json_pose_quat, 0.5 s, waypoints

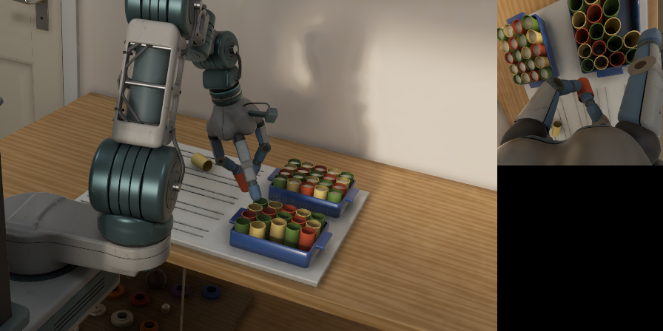R 484 -195 117, 17 -27 -95, -48 82 -32, 0, tips 0 -9 157, 117 0 144, 0 9 157, -116 0 145. Base. Camera -736 -620 764, 85 29 -44, 37 -93 9
{"arm": {"position": [0.484, -0.195, 0.117], "rotation": [0.044, -0.260, 0.952, -0.156], "gripper": 0.000, "thumb": [0.000, -0.009, 0.157], "index": [0.117, 0.000, 0.144], "middle": [0.000, 0.009, 0.157], "ring": [-0.116, 0.000, 0.145]}, "base": [0.000, 0.000, 0.000]}

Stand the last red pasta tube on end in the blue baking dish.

{"arm": {"position": [0.426, -0.258, 0.125], "rotation": [0.003, -0.153, 0.988, -0.026], "thumb": [0.000, -0.008, 0.157], "index": [0.116, 0.000, 0.146], "middle": [0.000, 0.007, 0.156], "ring": [-0.117, 0.000, 0.144]}}
